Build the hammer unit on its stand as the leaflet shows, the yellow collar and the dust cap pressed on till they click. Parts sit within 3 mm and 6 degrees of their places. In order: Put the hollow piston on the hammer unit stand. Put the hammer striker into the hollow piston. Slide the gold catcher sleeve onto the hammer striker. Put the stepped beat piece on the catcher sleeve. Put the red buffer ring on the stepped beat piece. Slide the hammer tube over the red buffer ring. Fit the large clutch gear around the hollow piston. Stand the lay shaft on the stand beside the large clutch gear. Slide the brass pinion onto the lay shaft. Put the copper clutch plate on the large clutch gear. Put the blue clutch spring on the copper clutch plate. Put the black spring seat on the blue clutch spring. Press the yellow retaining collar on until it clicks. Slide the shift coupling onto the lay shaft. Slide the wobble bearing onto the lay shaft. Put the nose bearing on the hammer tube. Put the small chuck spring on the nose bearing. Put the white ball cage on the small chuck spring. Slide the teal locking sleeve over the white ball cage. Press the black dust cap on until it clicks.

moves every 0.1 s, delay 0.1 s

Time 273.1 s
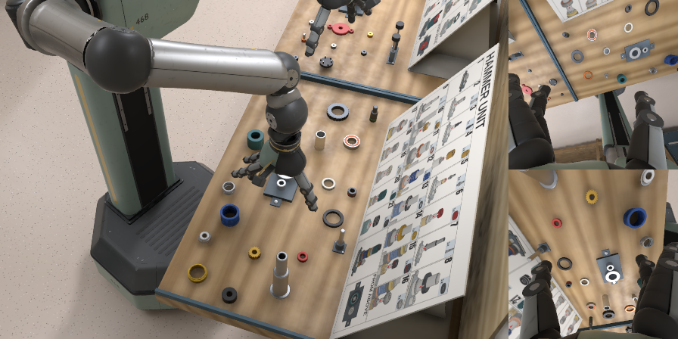C552 R519754433500600500415500553126t500425645i523601631m500574647r477601631e453650417 L546711508500600501434500425126t500576645i523398629m500426647r477398629e547624581

R513507533503500498500t500509500m500491500 L512520503500487500500t500491500m500509500
R517508541503500497500t500510500i500502498m500490500r500502498 L516525504500484500500t500490500m500510500
R518508543503500498500t500510500m500490500 L517528505500483500500t500490500m500510500
R519509545504500498500t500508500m500489500 L517528505499482499500t500492500m500511500
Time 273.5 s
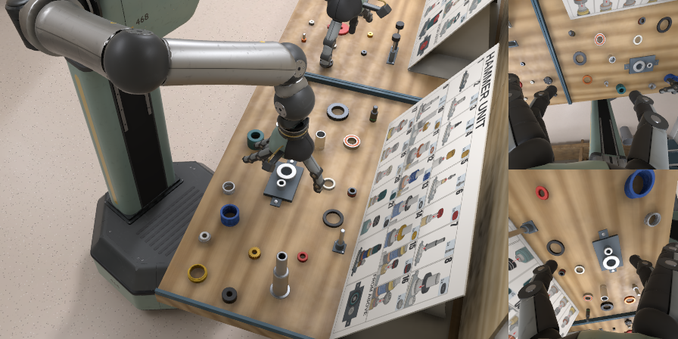C552 R526757449503600505415500553110t500435645i523600631m500563647r477600631e458654420 L552720509499600501451501413110t500565645i523398629m500437647r477398629e551629581

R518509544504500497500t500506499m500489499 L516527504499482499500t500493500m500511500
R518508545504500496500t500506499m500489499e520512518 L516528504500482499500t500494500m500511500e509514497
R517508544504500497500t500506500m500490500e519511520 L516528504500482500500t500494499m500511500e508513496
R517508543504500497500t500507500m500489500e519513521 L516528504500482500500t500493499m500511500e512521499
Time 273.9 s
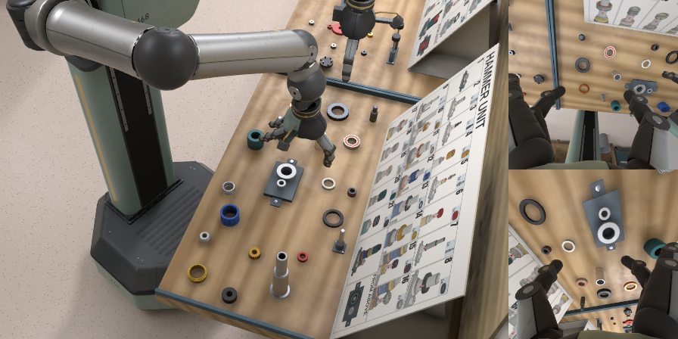C552 R535761468507599510415500553089t500443645i523600632m500549646r477600632e468659428 L560733511499600501476501403089t500557646i523398629m500450647r477398629e556636581

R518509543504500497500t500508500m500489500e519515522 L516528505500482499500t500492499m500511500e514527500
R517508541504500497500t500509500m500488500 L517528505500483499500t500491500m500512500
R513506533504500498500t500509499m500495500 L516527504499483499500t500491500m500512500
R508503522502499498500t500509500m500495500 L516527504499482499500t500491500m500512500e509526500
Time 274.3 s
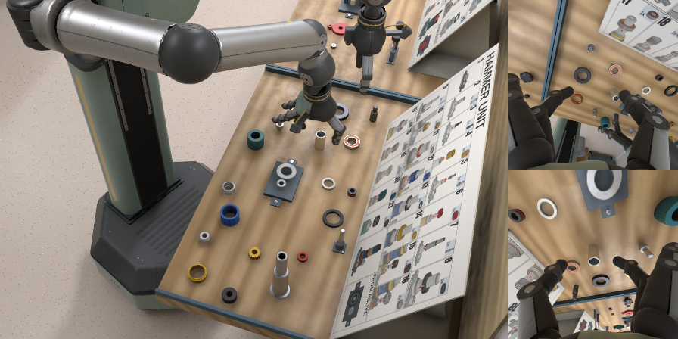C552 R543765487510598516415500553068t500451645i523600632m500537646r477600632e476665437 L568746513499600500503500400067t500549645i523398629m500464647r477398629e561646581

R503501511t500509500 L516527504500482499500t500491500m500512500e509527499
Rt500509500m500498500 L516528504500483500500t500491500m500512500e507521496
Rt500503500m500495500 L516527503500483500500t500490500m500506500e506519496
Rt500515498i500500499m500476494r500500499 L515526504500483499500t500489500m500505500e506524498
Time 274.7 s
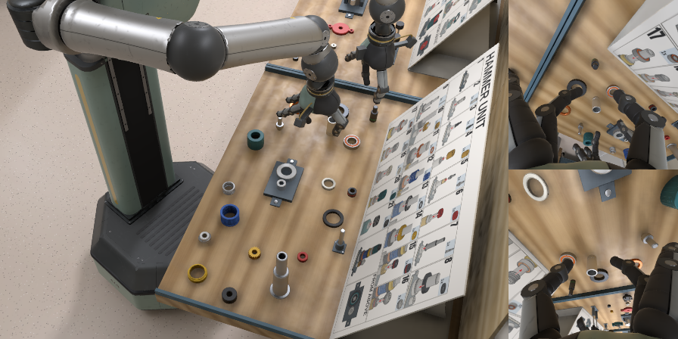C552 R545766491511598517415501553056t500460645i523600632m500534646r477600632e478667441 L575759514499600500529500404043t500539645i523398629m500478647r477398629e564655581

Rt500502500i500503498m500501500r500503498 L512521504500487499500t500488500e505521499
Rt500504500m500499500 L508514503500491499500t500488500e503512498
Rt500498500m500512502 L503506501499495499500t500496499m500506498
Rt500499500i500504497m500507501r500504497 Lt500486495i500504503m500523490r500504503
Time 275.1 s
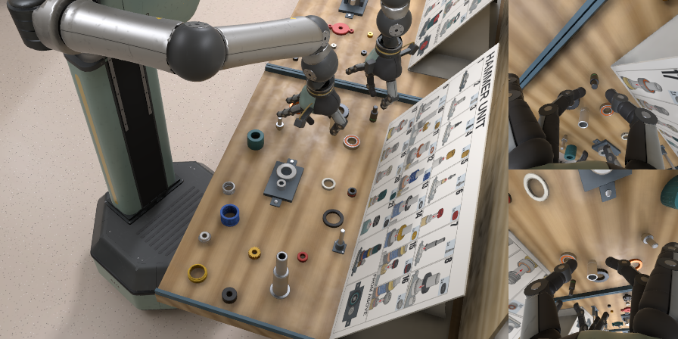C552 R545766491511598517415501553044t500466645i523600631m500527646r477600631e478667441 L581767516500600500546500411028t500527645i523398629m500481647r477398629e566663581

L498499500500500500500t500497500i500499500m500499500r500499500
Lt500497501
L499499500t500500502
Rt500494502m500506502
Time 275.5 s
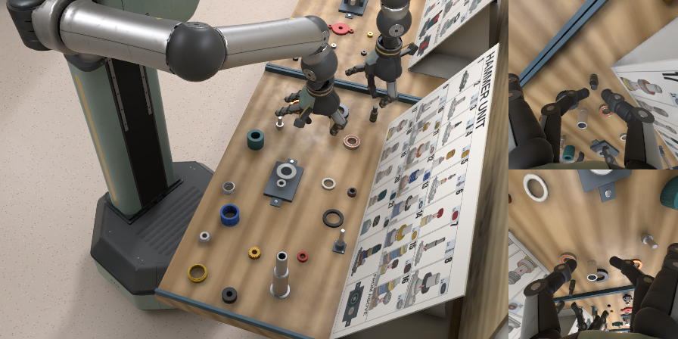C552 R545766491511598517415501553050t500465645i523603629m500533647r477603629e478667441 L581767516500600500547500412019t500522644i523397629m500484646r477397629e566664581

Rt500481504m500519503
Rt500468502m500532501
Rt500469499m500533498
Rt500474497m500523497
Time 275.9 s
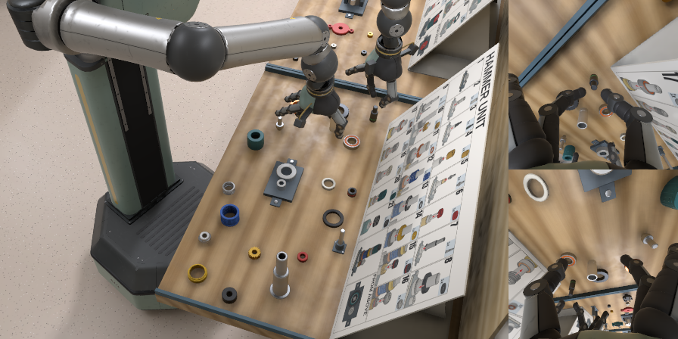C552 R545766491511598517415501553095t500444649i523603629m500557650r477603629e478667441 L581767516500600500547500412022t500521645i523397629m500481647r477397629e566663581

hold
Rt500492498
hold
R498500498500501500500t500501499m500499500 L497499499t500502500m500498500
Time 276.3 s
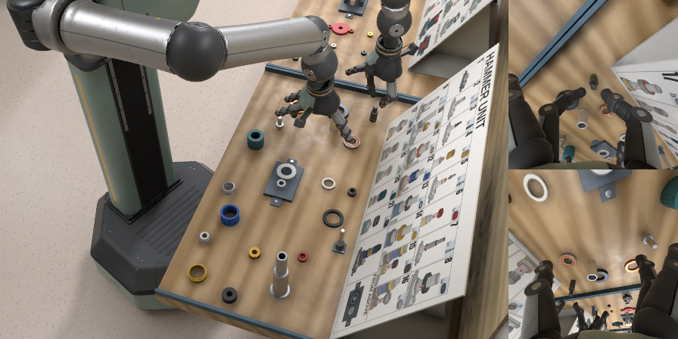C552 R545766491511598517415501553126t500425646i523603629m500573647r477603629e478667441 L581767516500600500547500412021t500521645i523397629m500481647r477397629e566663581

R496501488500504500500t500504499m500495500 L489499497500497500500t500505500m500495500
R494501475499507501500t500508500m500492500 L480499494500493500500t500508500m500491500
R492503461498509502500t500509499m500490499 L470499490500489500500t500511500m500489500
R490505452497511502500t500510499m500490499 L461499487500486500500t500511500m500490500
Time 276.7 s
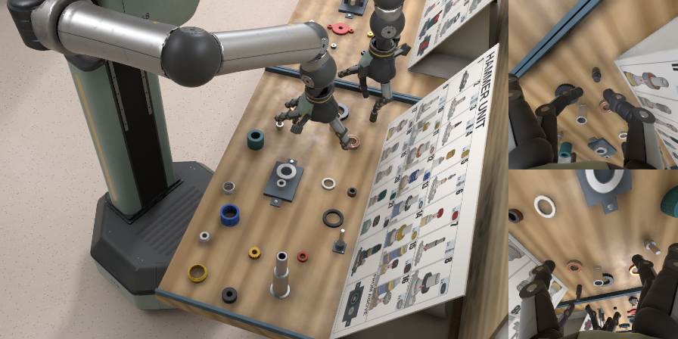C552 R543767483511598515419500559118t500431646i523603629m500567647r477603629e476667438 L575767514500600500553500415033t500526645i523397629m500475647r477397629e566664580

R489507448497513502500t500509499m500490499 L458498486500484500500m500493500
R490507448497514503500t500507500m500490500 L460498487500485500500e501499483
R490508448497514503500t500506500m500489500e489502485 L468499490500488501500e500498483
R490508449497513503500t500506500m500489500e489503486 L479499493500492501500
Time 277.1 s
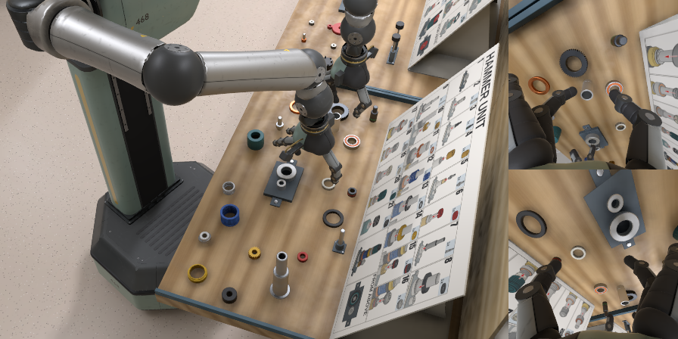C552 R539770461509599509432500573095t500441645i523603629m500554646r477603629e470668428 L558767508500600500570500429050t500535645i523397629m500467647r477397629e567664575

R491508449497513503500t500507500m500488496e490506487 L488499497500496500500
R490509450498513503500t500508500m500489491e492507490
R490509449498513503500t500509500m500489487e493505492
R490509448498513503500t500509497m500490488e495508494
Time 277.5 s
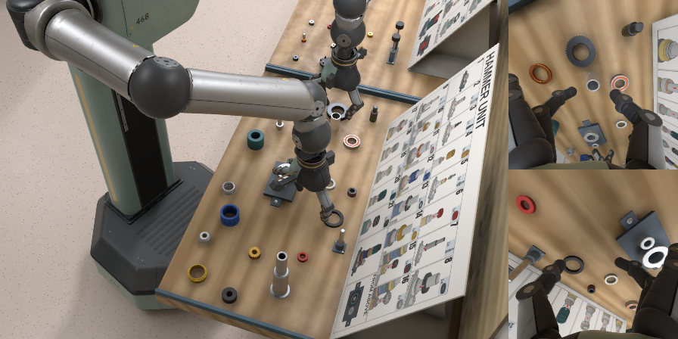C552 R536774438506600504448500586072t500448645i523603629m500538640r477603629e465670422 L554767507500600500574500433050t500535645i523397629m500467647r477397629e567663572

R491509448498513503500t500509494m500490492 L499499500
R490509451498512503500t500509491m500494497
R492507461498510503500t500509488
R494504472499507502500t500509489m500496500
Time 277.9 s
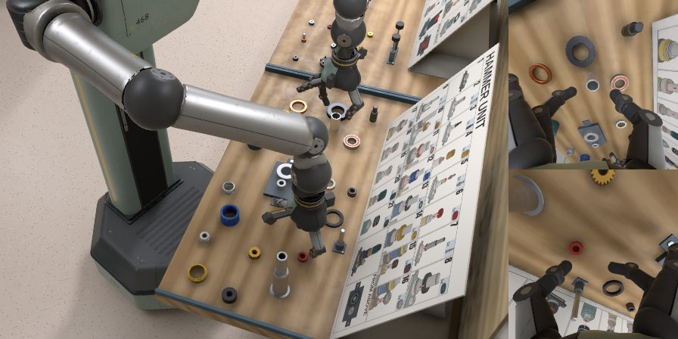C552 R532779416502600501465500594050t500460639i523603629m500528631r477603629e463673419 L555767507500600500574500433050t500535645i523397629m500467647r477397629e567663572

R496502487499504501500t500510492
Rt500508496
Rt500501503i500499501m500496499r500499501
Rt500504501i500495504m500485493r500495504
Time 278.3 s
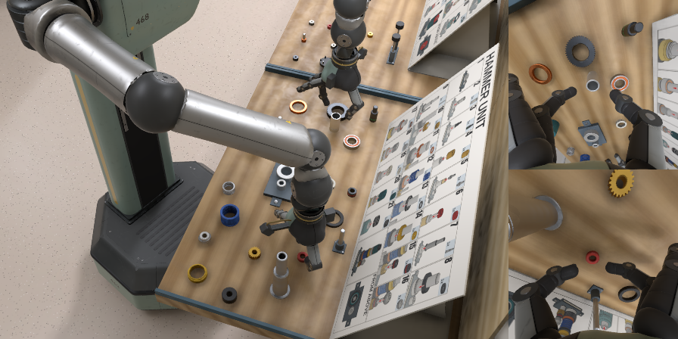C552 R531780411500600500470500595036t500471628i523603629m500525631r477603629e463675420 L555767507500600500574500433050t500535645i523397629m500467647r477397629e567663572

R499499500t500503500i500499500m500501500r500499500
Ri500501499m500504502r500501499
L498499500
L498498500
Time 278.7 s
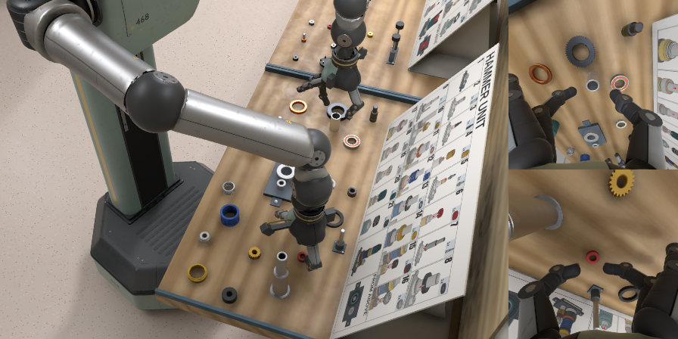C552 R531780411500600500470500595031t500473629i523602629m500522630r477602629e463675420 L555767507500600500574500433050t500535645i523397629m500467647r477397629e567663572

L498498500
Rm500501500
hold
hold
L499509500t500496500m500504500
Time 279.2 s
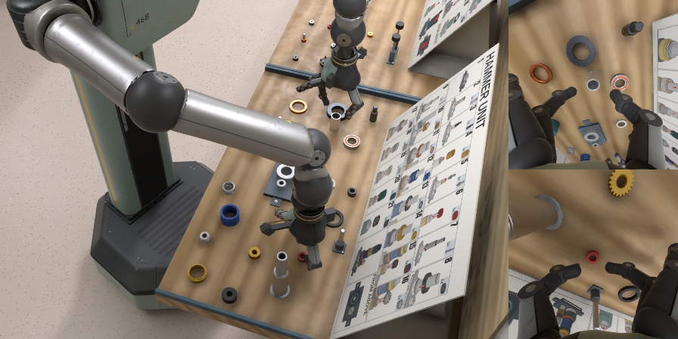C552 R531780411500600500470500595033t500474629i523603629m500524631r477603629e463675420 L554767507500600500574500433050t500535645i523397629m500467647r477397629e567663572

L499517501t500493500m500507500
L499518501t500490500m500510500
L499515501t500488500m500511500
L498508500t500488500m500512500
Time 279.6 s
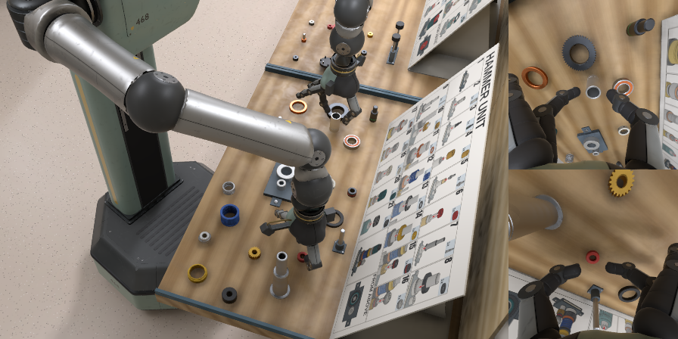C552 R531780411500600500470500595033t500474629i523603629m500525631r477603629e463675420 L554774507500600500574500433036t500528645i523397629m500474647r477397629e567667571

L498502500t500488500m500512500
Lt500497499i500501501m500504499r500501501
Lt500494497i500504504m500510496r500504504
Lt500490495i500506505m500517492r500506505
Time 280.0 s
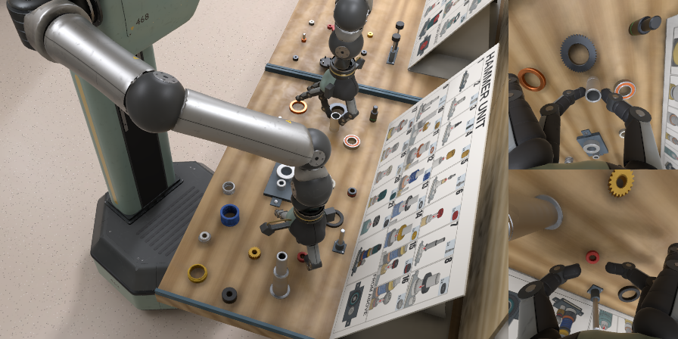C552 R531779411500600500470500595033t500474629i523603629m500525631r477603629e463675420 L554775507500600500574500433021t500520645i523398629m500482647r477398629e567668570

Lt500488495i500506505m500519492r500506505
L497495497500498500500t500487495i500506505r500506505
L493490493500496500500t500488496i500506505r500506505
L485488484500492500500i500507505r500507505
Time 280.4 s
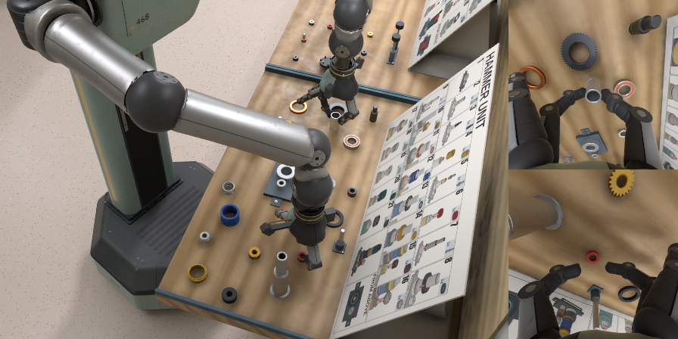C552 R531780411500600500470500595033t500474629i523603629m500525631r477603629e463675420 L554774506500600500575500434018t500519644i523404635m500483646r477404635e567668570

L479489476500488500500
L475491471500485500500
L473491468500484500500i500504503r500504503e495496462
L471491467500484500500i500505503r500505503e493496460
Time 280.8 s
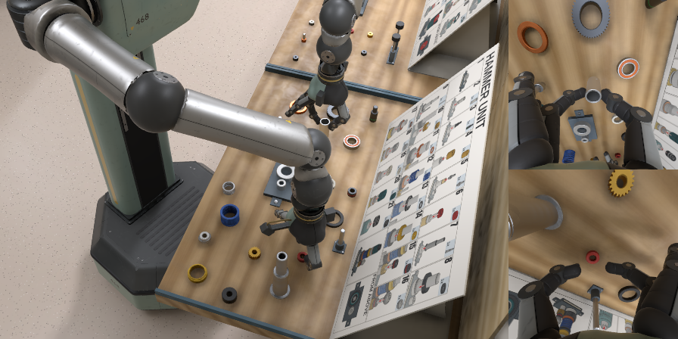C552 R531780411500600500470500595033t500474629i523603629m500525631r477603629e463675420 L545770496500600500586500450018t500519644i523411639m500483646r477411639e567666560

L471491467500483500500i500503502r500503502e491498460
L472493468500483501500
L472493468499483500500
L472493469499484500500e485497463
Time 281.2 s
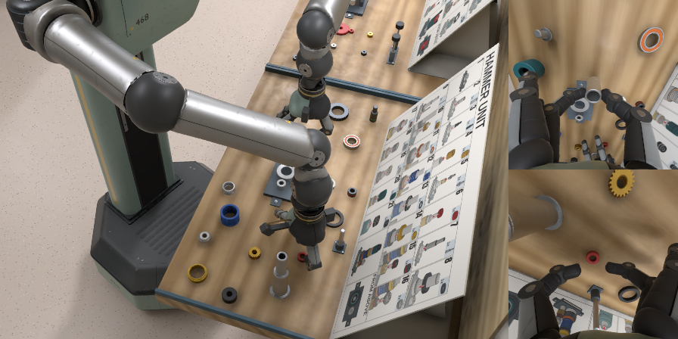C552 R531780411500600500470500595033t500474629i523603629m500525631r477603629e463675420 L533767481500600501596501473018t500519644i523414642m500483646r477414642e563665543

L473494470500485500500e482490463
L479495476500487500500e484491471
L486497484500491500500
L493498492
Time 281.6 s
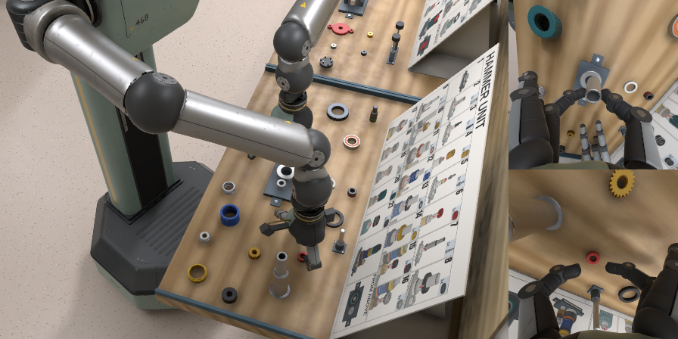C552 R531780410500600500470500595033t500474629i523603629m500525631r477603629e463675420 L523765469500600501600500494018t500519644i523414642m500483646r477414642e556662528

L498499499499499500500
hold
hold
hold
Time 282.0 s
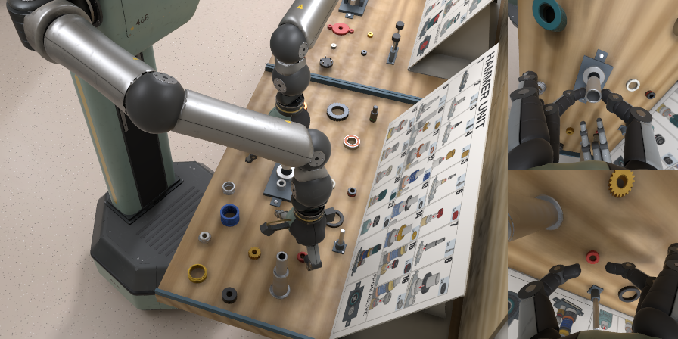C552 R531779411500600500470500595033t500474629i523603629m500525631r477603629e463675420 L522765468500600500600500496018t500519644i523414642m500483646r477414642e555663526

L499499500
L500502500500500501500
L500508501500500502500
L500512502500500503500
L500511501
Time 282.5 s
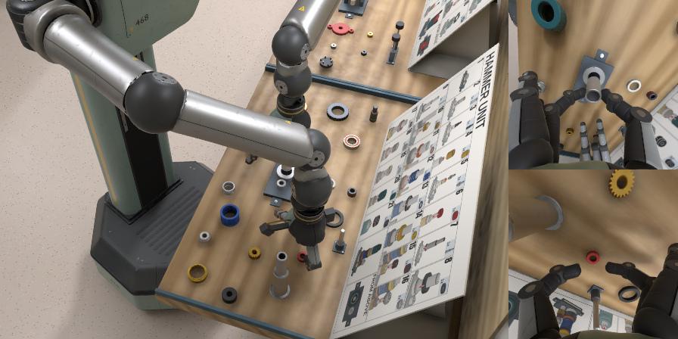C552 R531779410500600500470500595033t500474629i523603629m500525631r477603629e463675420 L522766468498600500600502496018t500519644i523414642m500483646r477414642e556664527

L500510501
L499511501
L499509501
L499505500
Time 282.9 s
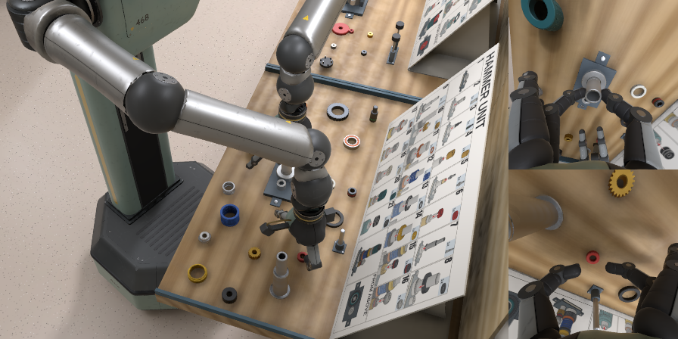C552 R531780411500600500470500595033t500474629i523603629m500525631r477603629e463675420 L522772468497600500600503496018t500519644i523414642m500483646r477414642e556668527

hold
L499499501
hold
hold
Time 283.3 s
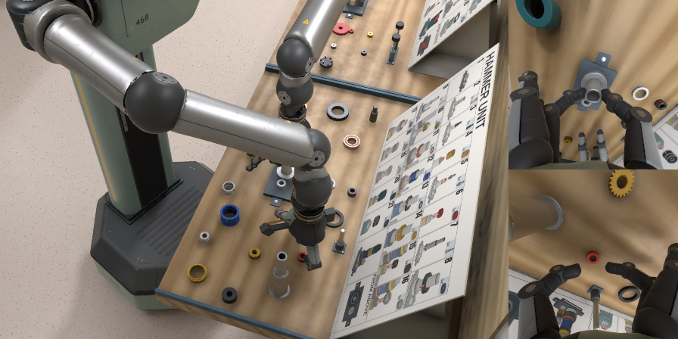C552 R531780411500600500470500595033t500474629i523603629m500525631r477603629e463675420 L522773468497600500600503496018t500519644i523414642m500483646r477414642e556669526

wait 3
L500499501t500494498m500510497
L500498501t500499500m500501500
Lt500501500m500499500
L499497503
L501494514t500501499m500500499
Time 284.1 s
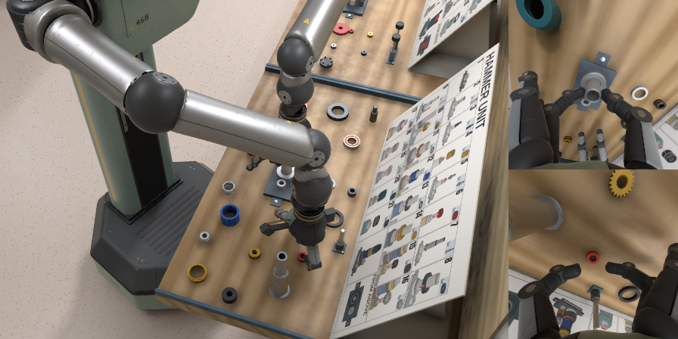C552 R531780411500600500470500595033t500474629i523603629m500525631r477603629e463675420 L522773468497600500600503496022t500520645i523414642m500481647r477414642e556668527

L504490526t500501500m500500499
L509487539500500499500t500505500i500499499m500495500r500499499
L513485548t500507500i500492494m500493500r500492494e516488544
L518487551i500488491r500488491e514489549
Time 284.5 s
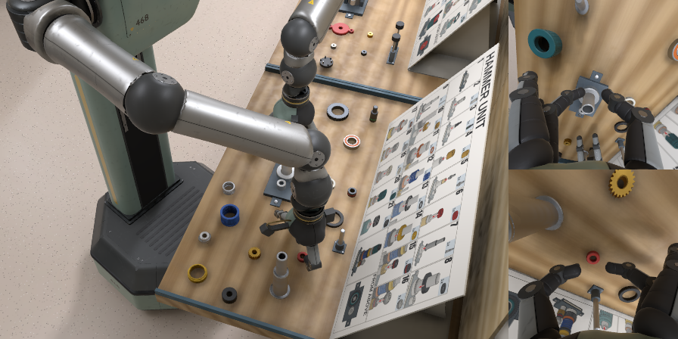C552 R531780410500600500470500595033t500474629i523603629m500525631r477603629e463675420 L525768481498600500600502496026t500523644i523413641m500479646r477413641e561666536

L523489549t500504500i500489492m500496500r500489492
L530491545i500491493r500491493
L536494542501500499500i500494495r500494495
L541497536
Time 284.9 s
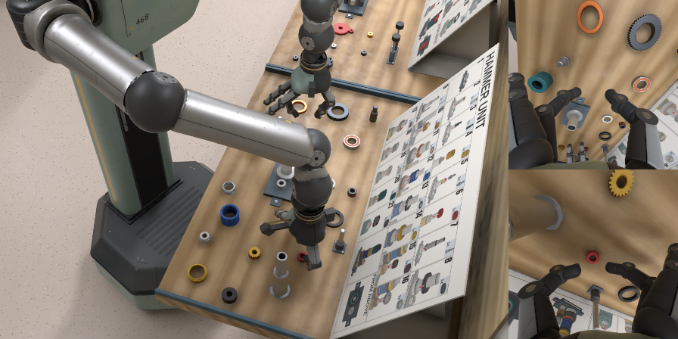C552 R531780411500600500470500595033t500474629i523603629m500525631r477603629e463675420 L537764502498600499600502496036t500528644i523401632m500474646r477401632e566663560

L545499529e499501540
L549502522i500499499r500499499e498501530
L551504516500500498500
L552506510
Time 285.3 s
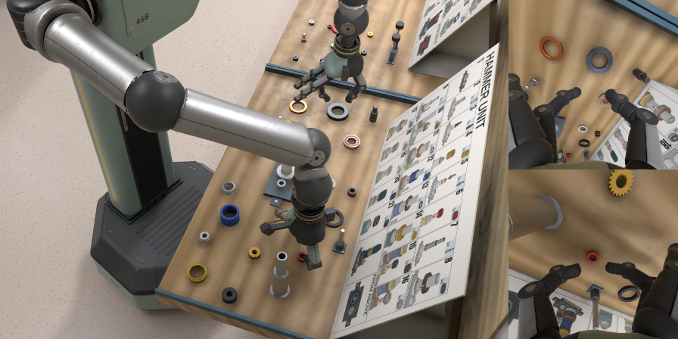C552 R531779411500600500470500595033t500474629i523603629m500525631r477603629e463675420 L558765514498600500600502496036t500528644i523398630m500474646r477398630e566663580

L551508505
L541508502501499499500
L528506500
L513503499
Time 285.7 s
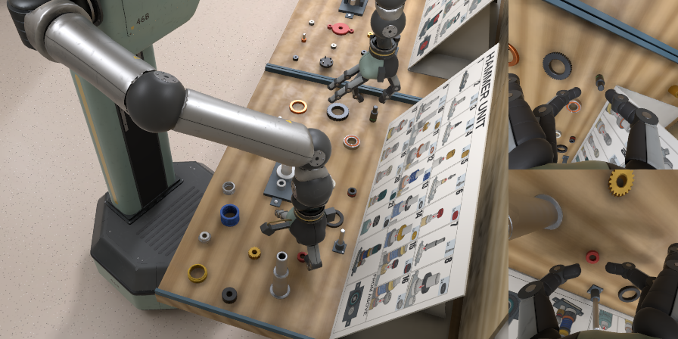C552 R531780411500600500470500595033t500474629i523603629m500525631r477603629e463675420 L578768516499600500600501497036t500528644i523398629m500474646r477398629e566666582

hold
L499498500
hold
hold
